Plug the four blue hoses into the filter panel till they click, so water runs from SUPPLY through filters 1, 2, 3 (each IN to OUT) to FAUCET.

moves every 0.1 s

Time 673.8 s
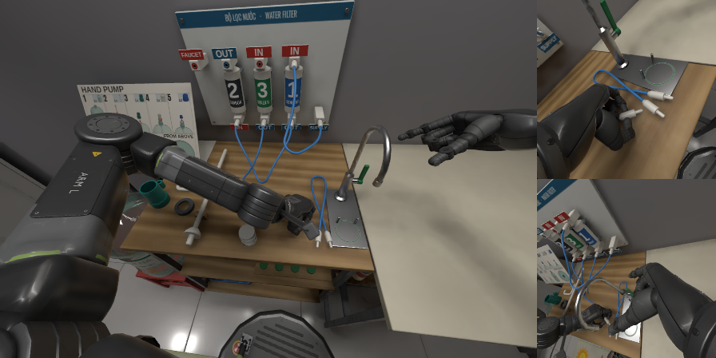C549 R568559318415552497513528595072t515488623i515606624m506544574r490540566l479539560e625524216 L516620307515598488437500422002t518466606i520442607m506457569r490460561l479461555e420549312 E518539

Lm500500497r500500497l500500498
Lm500500497r500499497l500500498
hold
Lm500500497l500499498
Lm500499498r499499499
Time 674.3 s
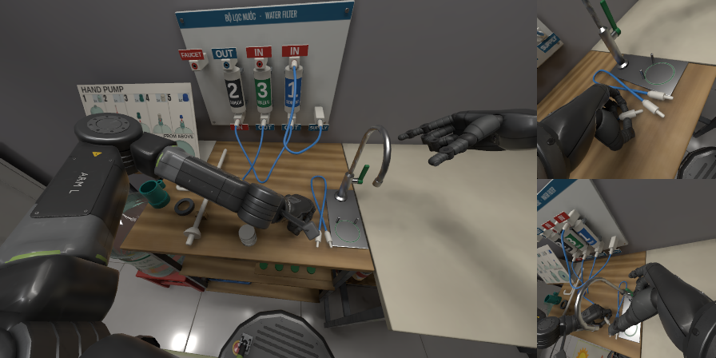C549 R568559318415552497513528595072t515488623i515606624m506544574r490540566l479539560e625524216 L516620307515598488437499422002t518466606i520442607m507457565r491459558l479460553e420549312 E518539

L499499498
L499495499e502493501
L499488499m500499499r500499499l500499499
L499482499
L499479498
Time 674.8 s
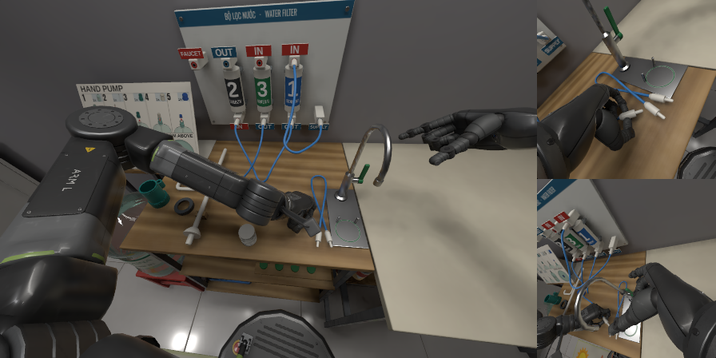C549 R568559317415552497513528595072t515488623i515606624m506544574r490540566l479539560e625523215 L516616307515598487437499422002t518466606i520442607m506455563r490458556l478459551e419545312 E518539

L499479498
L499484498
L500489499
L499495499
hold
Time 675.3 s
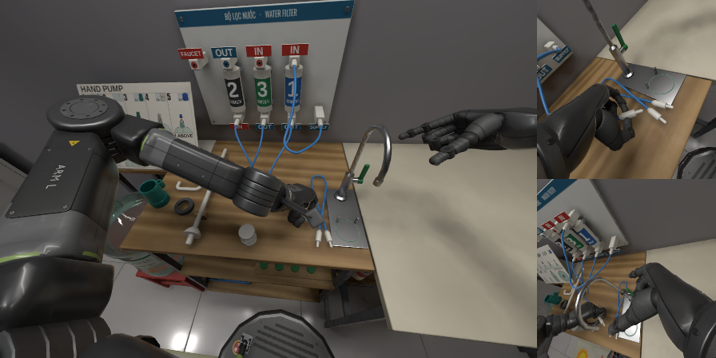C549 R568559318415552497513528595072t515488623i515606624m506544574r490540566l479539560e625524215 L516609307515598488437500422002t518466606i520442607m506455563r490458556l478458551e418541311 E518539

hold
hold
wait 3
L500491496500496500500t503485491i502516490m500500501l500500501
L501480495500492499500t504479487i503520486e507488500
L501465493499488498500i504520486e508480498
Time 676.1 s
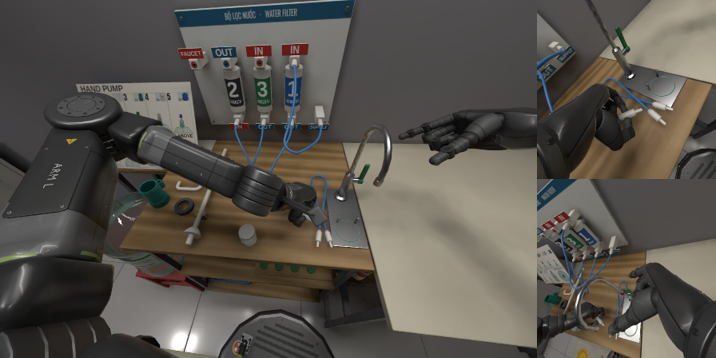C549 R568559317415552497513528595072t515488623i515606624m506544574r490540566l479539560e625523215 L516607306515598488439499420002t518466606i519443607m506455563r490458556l478458551e419539311 E518539

L501456493498484497500t503478487i505521486m500500499r500499500e506476497
L500447494497480495500e504474495
Re497500514 L499443497496478493500l500500499e502472493
L496440502496476491500
L494441507495476491500
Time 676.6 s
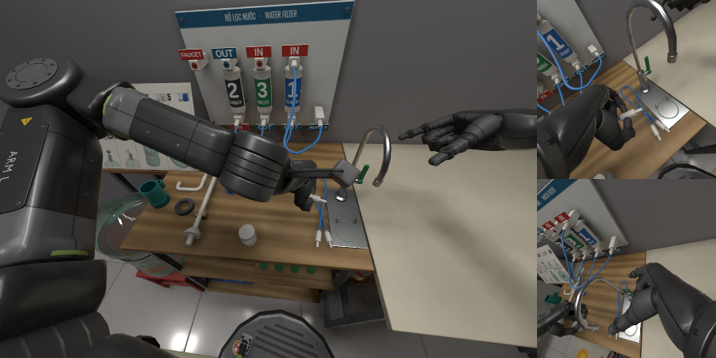C549 R568559318415552497513528595072t515488623i515606624m506544574r490540566l479539560e625523216 L517582305528595490469500405002t519466606i518443608m506455562r490457556l478458551e420525308 E518539

L491441514492476491500
L489443519488477491500e487487489
L485446523485478491500e484492490
L483450525483479491500e485496492
L479453528482479490500
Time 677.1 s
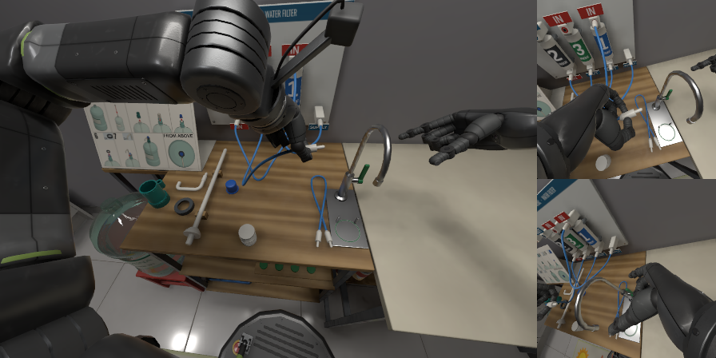C549 R568559318415552497513528595072t515488623i515606624m506544574r490540566l479539560e625523215 L512555314546588487504483402002t518466606i518443608m506455562r490457556l478458551e412517301 E518539

L477457529482480489500
L473461530482480488500
L470464530483481487500
L465469530483481486500
L462474530484481486500
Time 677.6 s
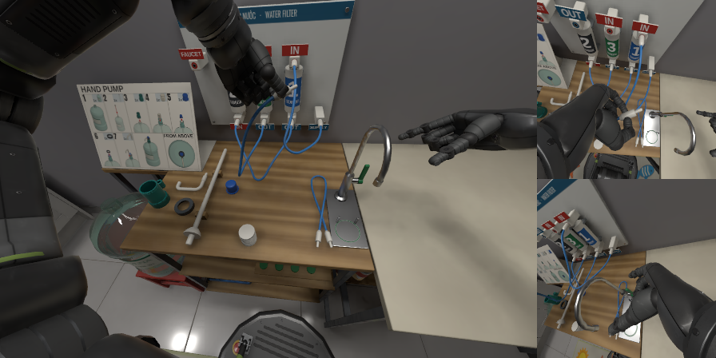C549 R568559318415552497513528595072t515488623i515606624m506544574r490540566l479539560e625523215 L501536328567572482527453416002t518466606i518443608m506455562r490457556l478458551e402519297 E518539

L457481529485480485500e479515493
L453486528486480485500e478515491
L449492527487480484500e476518489
L447496526487479484500
L446502526487479485500
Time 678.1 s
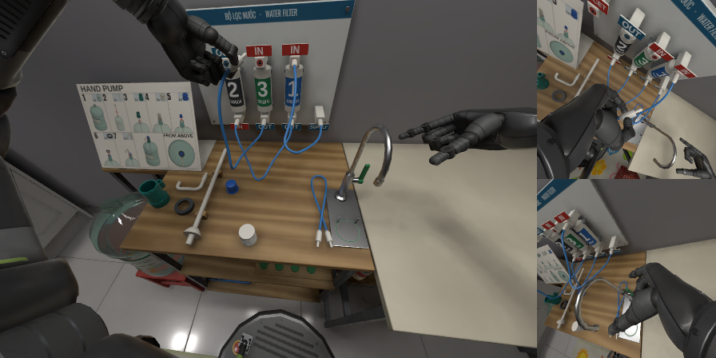C549 R568559317415552497513528595072t515488623i515606624m506544574r490540566l479539560e625523215 L480529342587549493535428440002t518466606i518443608m506455562r490457556l478458551e388527289 E518539

L446506525487478486500
L449509525485479488500
L453510523482480490500i505521484
L459511523480481492500
L464512523479481493500e508499509
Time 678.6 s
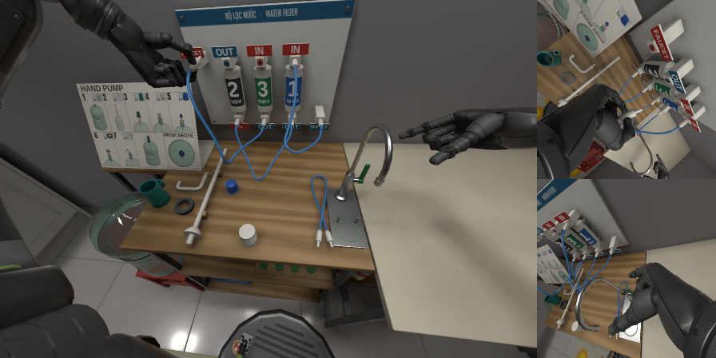C549 R568558318415552497513528595072t515488623i515606624m506544574r490540566l479539560e625523215 L457531355594532513534410474002t518466606i519443608m506455562r490457556l478458551e381535284 E518539

L470513526480482495500e514494514
L475513528482483497500
L482514531487488499500
L489513530493494500500
L495510526497499500500
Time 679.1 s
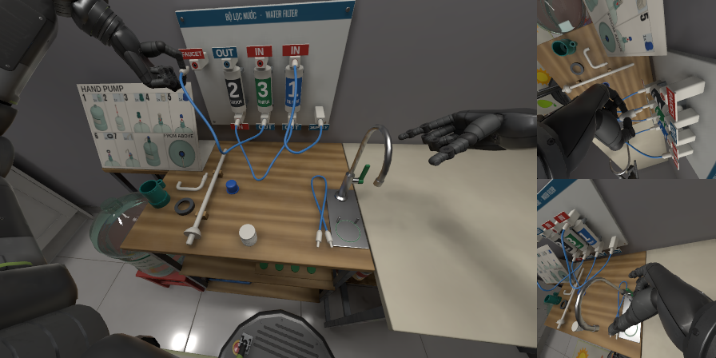C549 R568559318415552497513528595072t515488623i515606624m506544574r490540566l479539560e625523215 L446538370591532526532405505002t518466606i519443608m506455562r490457556l478458551e385533288 E518539

L498507519
L499504509
hold
L500500498
hold
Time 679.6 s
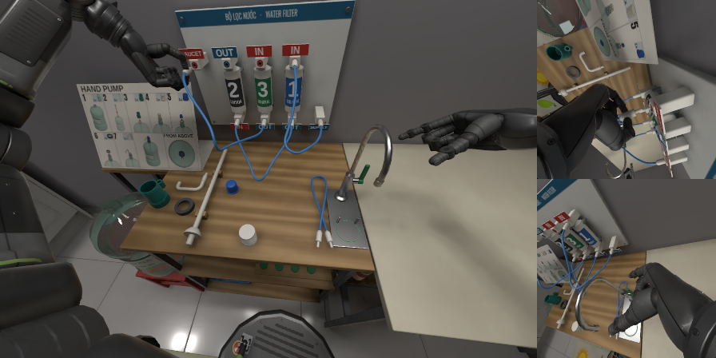C549 R568559317415552497513528595072t515488623i515606624m506544574r490540566l479539560e625523215 L445540375591532526532405505002t518466606i519443608m506455562r490457556l478458551e388533291 E518539

hold
hold
hold
hold
hold
hold
L501499497
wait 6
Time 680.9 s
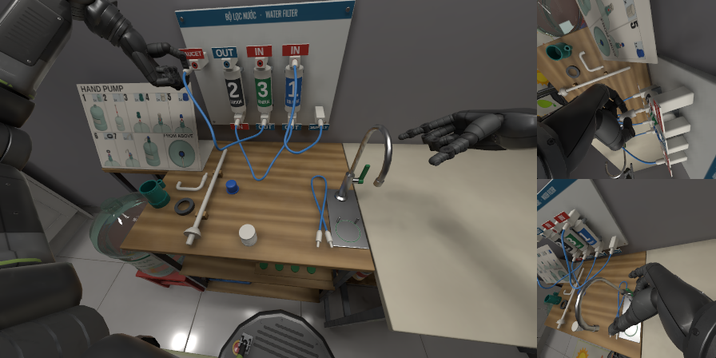C549 R568559318415552497513528595072t515488623i515606624m506544574r490540566l479539560e625523215 L445539375591532526532405505002t518466606i519443608m506455562r490457556l478458551e388533291 E518539

Lt502478487
hold
hold
hold
hold
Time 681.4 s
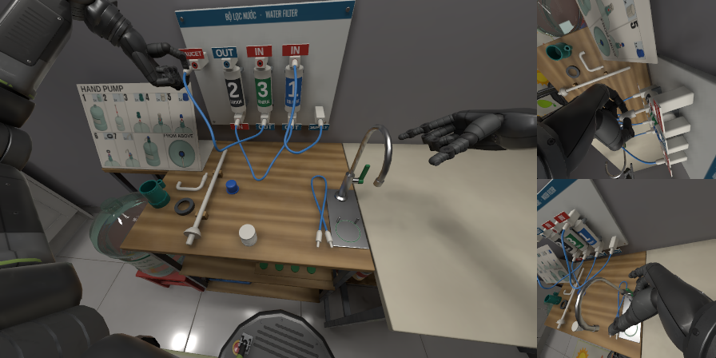C549 R568559318415552497513528595072t515488623i515606624m506544574r490540566l479539560e625523215 L445539375591532526532405505001t517466606i519443608m506455562r490457556l478458551e388533291 E518539

hold
hold
hold
hold
hold
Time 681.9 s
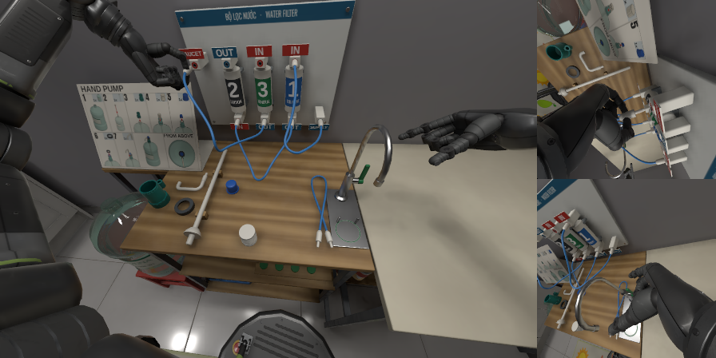C549 R568559318415552497513528595072t515488623i515606624m506544574r490540566l479539560e625523215 L445539375591532526532405505001t517466606i519443608m506455562r490457556l478458551e388533291 E518539

hold
hold
hold
hold
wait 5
Lt504479488i505522483
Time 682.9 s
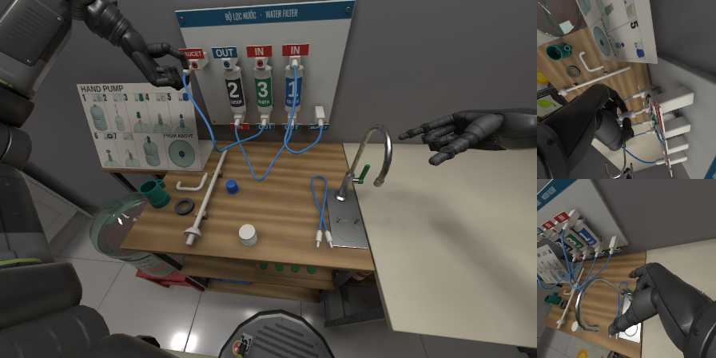C549 R568559318415552497513528595072t515488623i515606624m506544574r490540566l479539560e625523215 L445539375591532526532405505001t516466606i519443608m506455562r490457556l478458551e388533291 E518539

hold
hold
hold
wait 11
Lt505479488
hold
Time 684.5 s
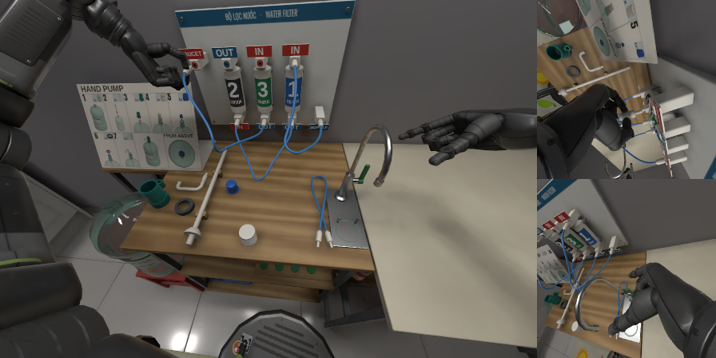C549 R568559318415552497513528595072t515488623i515606624m506544574r490540566l479539560e625523215 L445539375591532526532405505001t517466606i519443608m506455562r490457556l478458551e388533291 E518539

hold
hold
hold
hold
hold
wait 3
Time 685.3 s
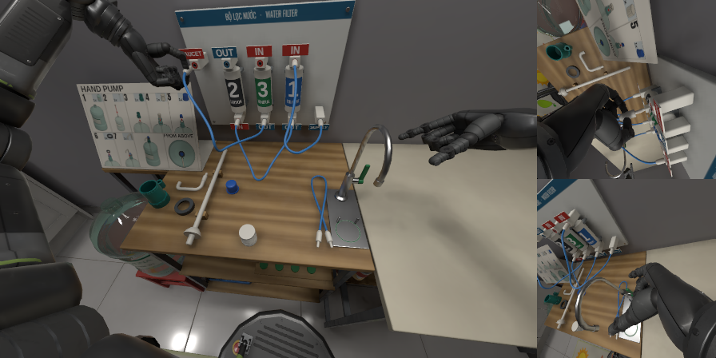C549 R568559318415552497513528595072t515488623i515606624m506544574r490540566l479539560e625523215 L445539375591532526532405505002t517466606i519443608m506455562r490457556l478458551e388533291 E518539

hold
hold
hold
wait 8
L501501504500506500500
L502502509500511500500
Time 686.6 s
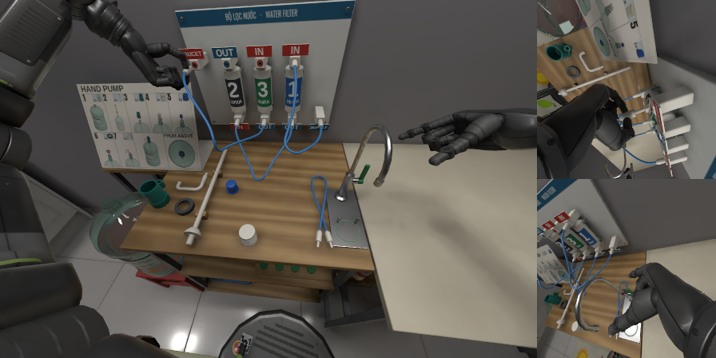C549 R568559318415552497513528595072t515488623i515606624m506544574r490540566l479539560e625523215 L445539376591532524532405505002t518466606i519443608m506455562r490457556l478458551e389532292 E518539

L503502508499511500500
hold
hold
hold
hold
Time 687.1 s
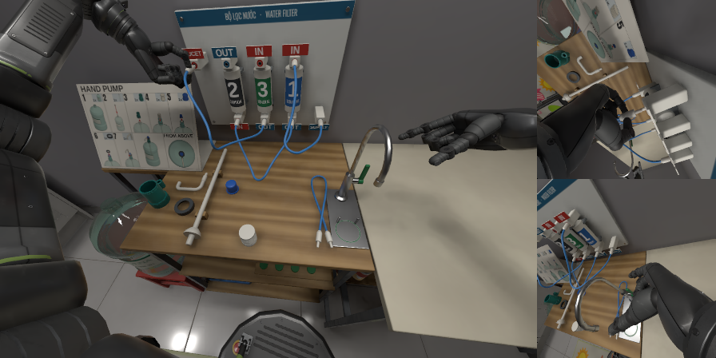C549 R568559317415552497513528595072t515488623i515606624m506544574r490540566l479539560e625523215 L446540378593532515532405503002t518466606i519443608m506455562r490457556l478458551e394531296 E518539

hold
hold
hold
hold
hold
hold
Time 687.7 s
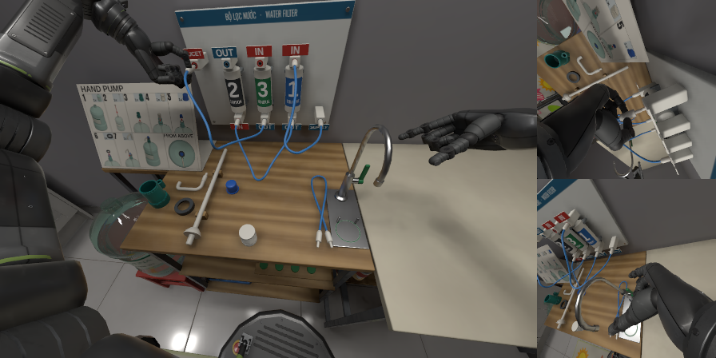C549 R568559318415552497513528595072t515488623i515606624m506544574r490540566l479539560e625523215 L446540378593532515532405503002t518466606i519443608m506455562r490457556l478458551e394531296 E518539

hold
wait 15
Lt504479489i505522482
hold
hold
hold
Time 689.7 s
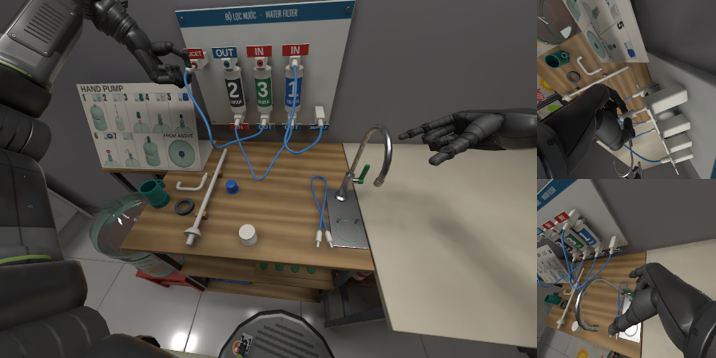C549 R568559318415552497513528595072t515488623i515606624m506544574r490540566l479539560e625523215 L446540378593532515532405503002t518466606i519444607m506455562r490457556l478458551e394531296 E518539

hold
hold
hold
hold
hold
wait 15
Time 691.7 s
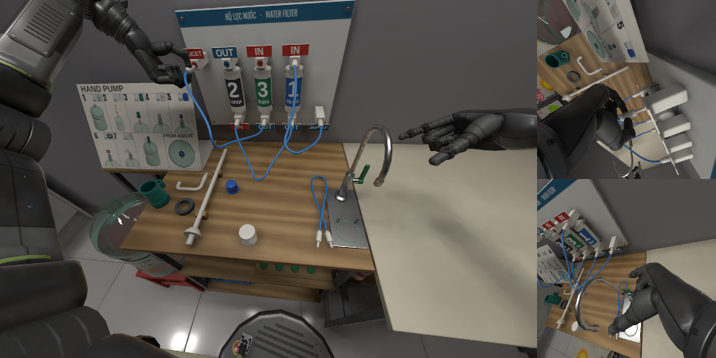C549 R568559318415552497513528595072t515488623i515606624m506544574r490540566l479539560e625523215 L446540378593532515532405503002t519466606i519444607m506455562r490457556l478458551e394531296 E518539

hold
hold
hold
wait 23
L501501498501497500500
L501501500502495500500
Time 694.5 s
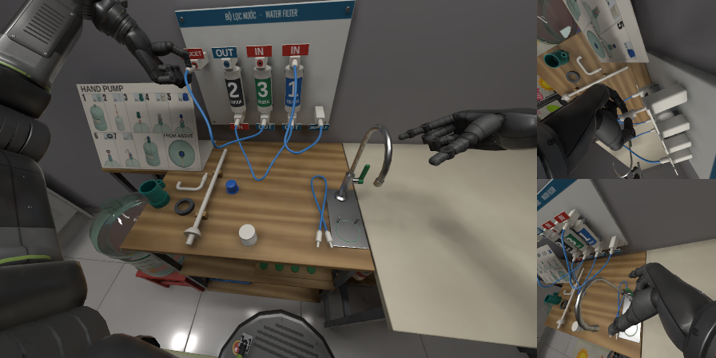C549 R568559318415552497513528595072t515488623i515606624m506544574r490540566l479539560e625523215 L446540378593532517532405503002t519466606i519444607m506455562r490457556l478458551e394531296 E518539

L501500502
L500500503
L501501504
L501502505
L502502504
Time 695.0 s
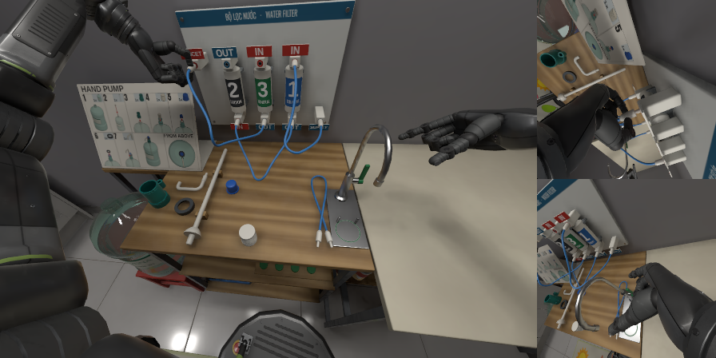C549 R568559318415552497513528595072t515488623i515606624m506544574r490540566l479539560e625523216 L446540381593532520532405502002t518466606i519444607m506455562r490457556l478458551e395531297 E518539

L501502504500499500500
R500501499 L501502503
hold
hold
hold
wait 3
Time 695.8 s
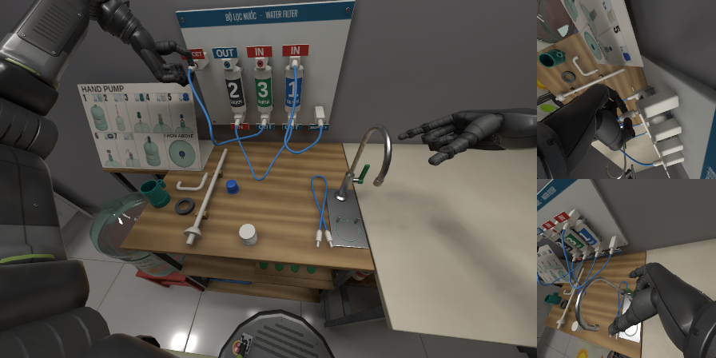C549 R568559318415552497513528595072t515488623i515606624m506544574r490540566l479539560e625523216 L446540383592532521532405503002t518466606i519444607m506455562r490457556l478458551e396531298 E518539

Lt501488495i502512492
Lt501500500i500501500
Lt500501500i499500500
Lt501502500i499499500
Lt501503500i500499499
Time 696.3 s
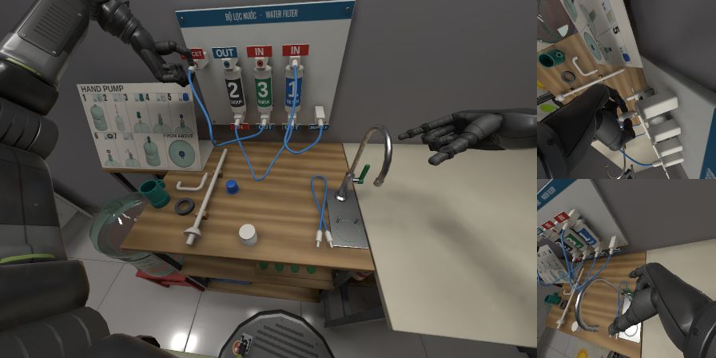C549 R568559318415552496513528595072t515488623i515606624m506544574r490540566l479539560e625523216 L446540383592532521532405503005t517468607i519441608m506455562r490457556l478458551e396531298 E518539

Lt500503501i499498499
Lt500503500i499498499
Lt500501500
L500500496t500499499
L500500495i500498500m500501505r500500503l500501501
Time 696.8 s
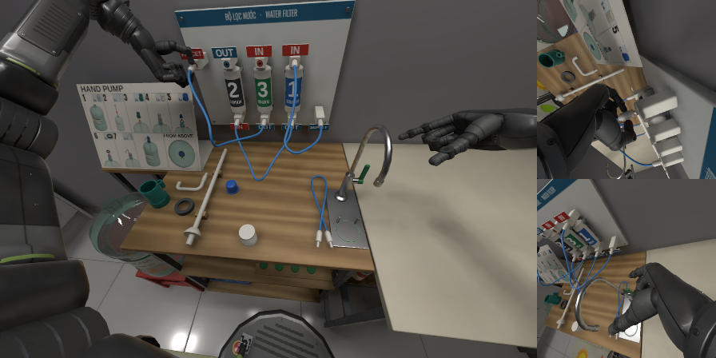C549 R568559318415552497513528595072t515488623i515606624m506544574r490540566l479539560e625523215 L446540383592532520532405503008t518470607i518439607m506455563r490457556l478459551e396531297 E518539

L500500493t500498500m500501506r500502506l501502505
L499500489m500500506r500501503l501501504
L499501487m500500506r500502505l501501506
L499501488m500501505
L500501492m500501504r500502503l500501504
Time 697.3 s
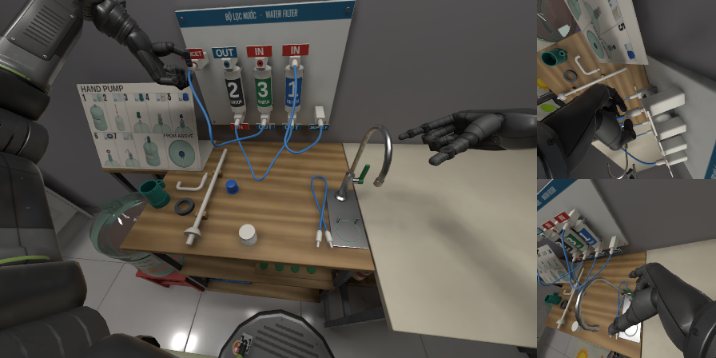C549 R568559318415552497513528595072t515488623i515606624m506544574r490540566l479539560e625523215 L446540379592532521532405503007t518469607i518437607m507456572r490459563l479461558e393532295 E518539

Lr500500502l500500502
Lr500500502
hold
L500500497
Lt500497500i500502501
Lt500495500i500504501
Li500505500
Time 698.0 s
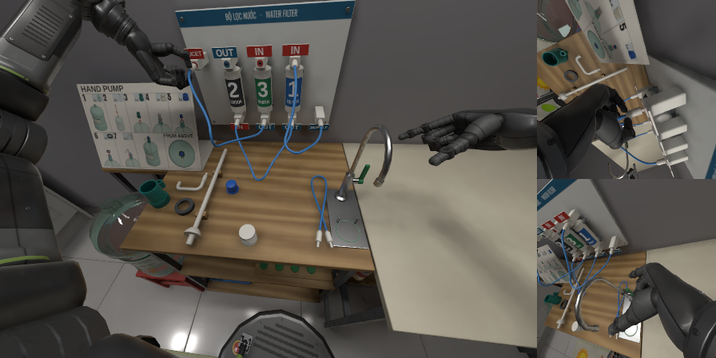C549 R568559318415552497513528595072t515488623i515606624m506544574r490540566l479539560e625523215 L446540379592532521532405503002t518466607i518440608m507457574r490460566l478461560e392532295 E518539

Li500505500
Lt500500499i501505500
Lt500500498i501503498
Lt501492494i502509493m500500498r500500498l501500498
Lt502484490i503515489m500500497r500500497
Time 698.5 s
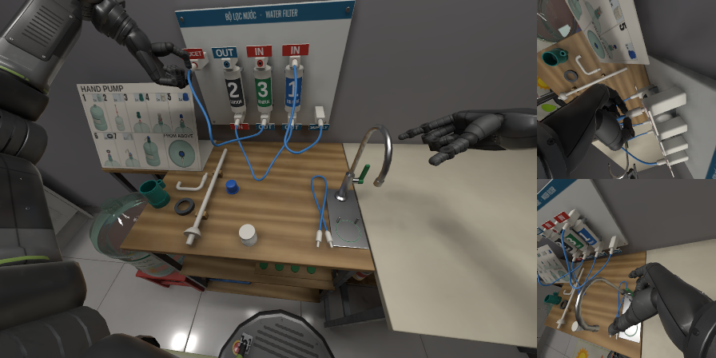C549 R568559318415552497513528595072t515488623i515606624m506544574r490540566l479539560e625523215 L446540379592532520532405503000t518465606i519443607m507457573r490460565l479461558e392532295 E518539

Lt503481488i504517488m500500497r500500497l501500497
Lt503478486i505521486m500500497r500500497
Lt503478486m500500497r500500497l501500497
Lm500500497r500500497
Lt503479486i504520487m500500497r500500497l500500498
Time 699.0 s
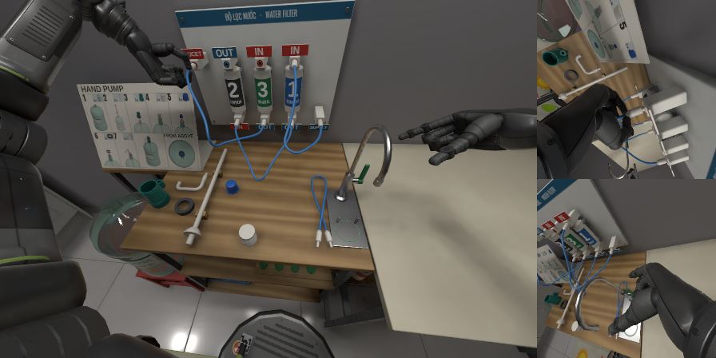C549 R568559318415552497513528595072t515488623i515606624m506544574r490540566l479539560e625523216 L446540379592532520532405503000t517463606i519446607m507457568r490460560l480461554e392532295 E518539

L500501501t504478485i505520486m500500497r500499497l500500498
L500500504501500499500m500500497l500499498
L501500507502499499500
L501500509t504478485i505521485m500499498r499499498l500499499
L501500511
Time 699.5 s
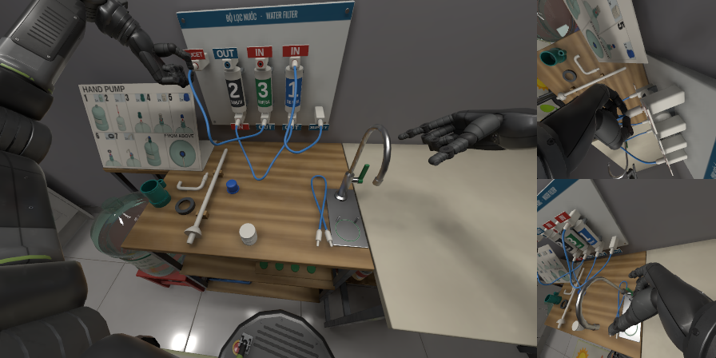C549 R568559318415552497513528595072t515488623i515606624m506544574r490540566l479539560e625523217 L446540381593531521532405502000t517462606i519445607m507456564r490459557l479460552e394532297 E518539

L501500511
L502500509t504478484i505522484m500499499r500498499l500499499
hold
L501499508
hold
hold
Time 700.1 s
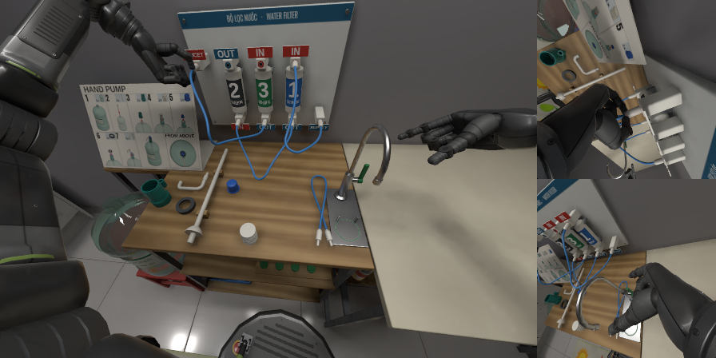C549 R568559319415552497513528595072t515488623i515606624m506544574r490540566l479539560e625524218 L447540382593532521532405503000t515462606i519444608m507455563r490457556l478458551e396532299 E518539

hold
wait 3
L500500504t505481487i505520486m500500501r500500501
L500501501501500500500t504492495i502509494m500501505r500501502l501502502e512495507
L499501498500501500500t502507500i499494499m499499507r500502505l501502505
L499501497t502511501i499488500m499501509r500502508l501502507
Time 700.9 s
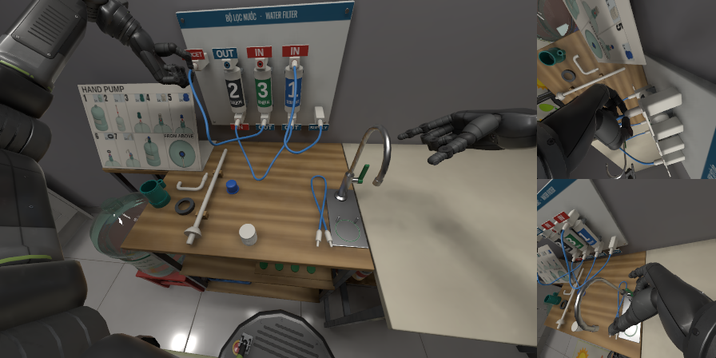C549 R568559318415552496513528595072t515488623i515606624m506544574r490540566l479539560e625523217 L446540381592532521532405503002t516465605i518441607m506455569r490459560l479461555e394531296 E518539

L498501496t502512503i498487501m500501506l500501506
L498499494500502500500t501510503i499492501m500501504r500501505
L496497491501503500500t500503500i500499500r500500502
L494497491501506500500t500499499r500500501
L491498490503511501500
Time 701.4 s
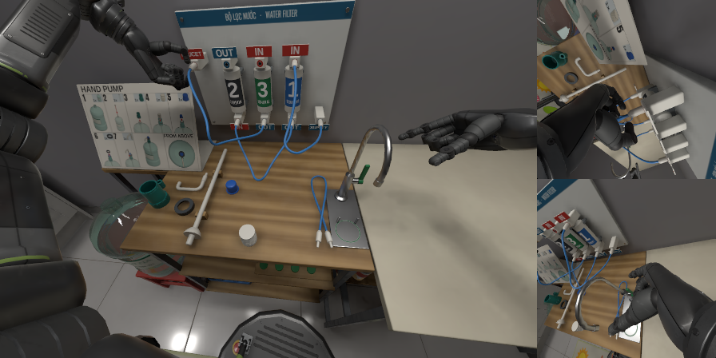C549 R568559318415552497513528595072t515488623i515606624m506544574r490540566l479539560e625523215 L444539379593532516532405500015t517474607i517432608m506456574r490460566l479461559e393531295 E518539

L488497488505516501500
L487496483509521501500
L487494478512525500500
L490493473515528498500
L494492470517528497500
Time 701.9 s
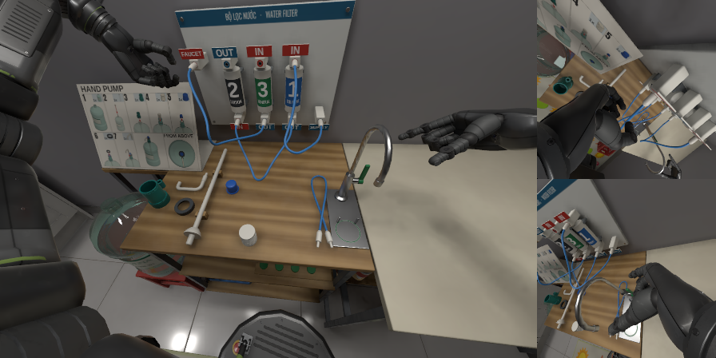C549 R568559318415552496513528595072t515488623i515606624m506544574r490540566l479539560e625523215 L439537370594531487527408473014t518474607i517432608m506456574r490460566l479461559e392532294 E518539

L498493466518527497500
L501493463520527498500
L505494459521526498500e489506491
L509495457521526498500
L514497454521525498500
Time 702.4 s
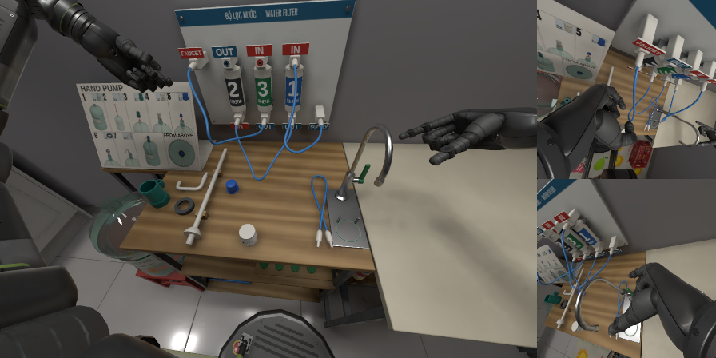C549 R568559317415552496513528595072t515488623i515606624m506544574r490540566l479539560e625523215 L440533351584538460505422437014t518474607i517432608m506456574r490460566l479461559e382536286 E518539

L518499452521526497500
L524503451520527497500
L529507451519528498500
L536513452517528499500
L542518453516529500500
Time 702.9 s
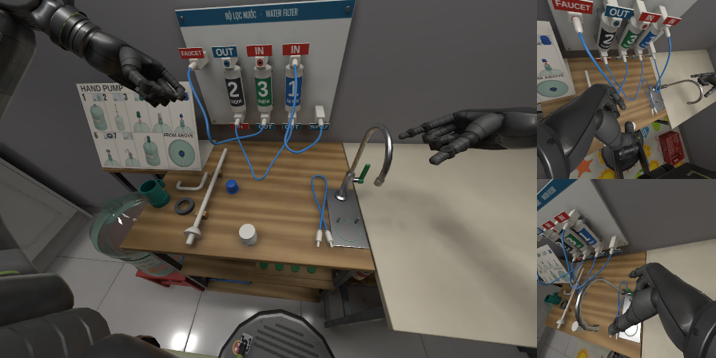C549 R568559318415552497513528595072t515488623i515606624m506544574r490540566l479539560e626523215 L452537329563551441471445422014t518474607i517432608m506456574r490460566l479461559e376541279 E518539

L547523455516529501500e510501514
L550526458517529501500e514498518
L551530461517528501500
L552534463517529501500
L552536467517528500500
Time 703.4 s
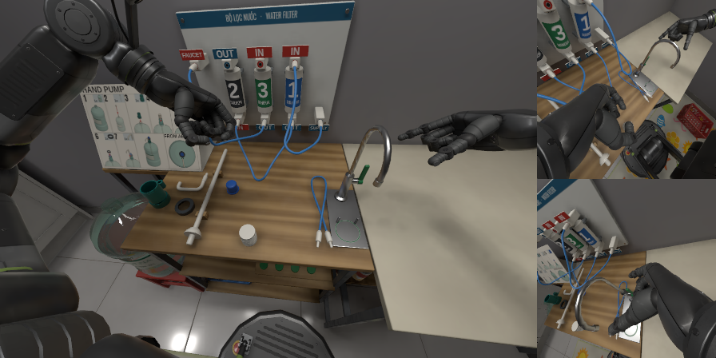C549 R568559318415552497513528595072t515488623i515606624m506544574r490540566l479539560e625523216 L474552311531570435437464431014t518474607i517432608m506456574r490460566l479461559e379542284 E518539

L553537469517528499500
L551538472517528498500e537501536
L549539474517528498500
L547540476518528497500
L545540478518528495500
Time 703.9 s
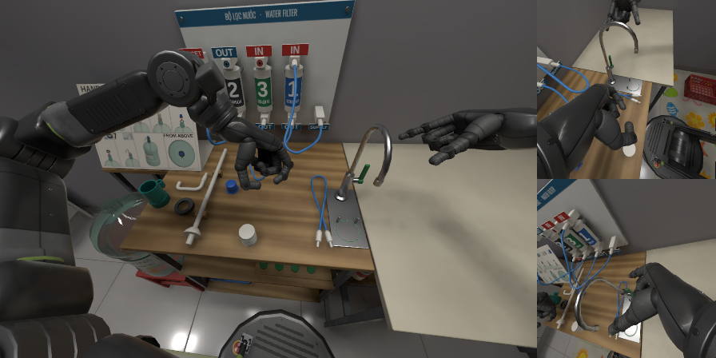C549 R568559318415552497513528595072t515488623i515606624m506544574r490540566l479539560e625523215 L496569300506586449410482459014t518474607i517432608m506456574r490460566l479461559e393543298 E518539

L541540481517528494500
L538540483516528493500
L533540486515528492500
L529540487514528492500e536523517
L526541490514528492500
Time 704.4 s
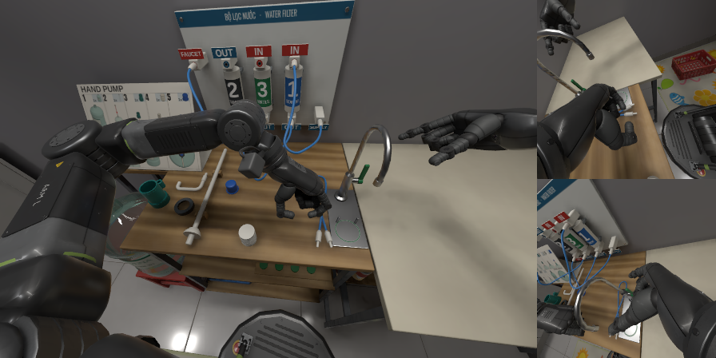C549 R568559318415552497513528595072t515488623i515606624m506544574r490540566l479539560e625523215 L512588294497596471400498502014t518474607i517432608m506456574r490460566l479461559e409551308 E518539

L524542491513529492500
L521544493512529494500
L519544496511527497500
L516540499509524498500
L513534500506520499500e529519504
